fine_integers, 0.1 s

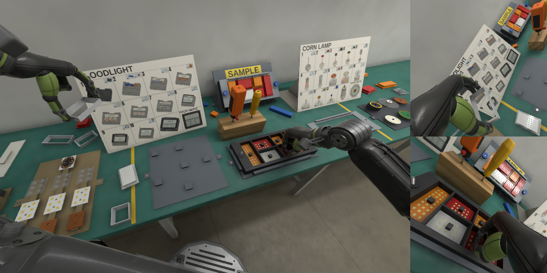R 518 -213 25, 1 1 -100, 88 47 1, 1, tips 16 35 124, 16 57 125, 7 45 63, -10 43 56, -22 42 51. L 341 383 273, -1 0 -100, -100 0 1, 74, tips 15 -3 125, 23 -93 126, 6 -92 126, -10 -43 56, -22 -42 51. Base. Head 12 48. Camera 98 17 507, 65 14 -74, 21 -98 0
51821,-21325,2503,16154,26913,170,101,1570,3496,12385,1615,5703,12519,670,4492,6253,-1004,4305,5594,-2182,4160,5107,34125,38274,27289,22119,-22193,-54,7448,1535,-257,12473,2334,-9253,12604,579,-9157,12551,-1002,-4295,5586,-2173,-4163,5130,0,0,0,2104,8388

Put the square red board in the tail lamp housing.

51803,-21400,2518,16156,26915,165,6,1744,4509,12060,1770,4729,12171,666,4499,6253,-1016,4333,5574,-2146,4159,5107,34107,38297,27292,22124,-22195,-50,5929,1479,-1195,12500,2293,-9053,12675,571,-8396,12528,-1033,-4239,5599,-2103,-4074,5212,-9,21,-1,2110,8386
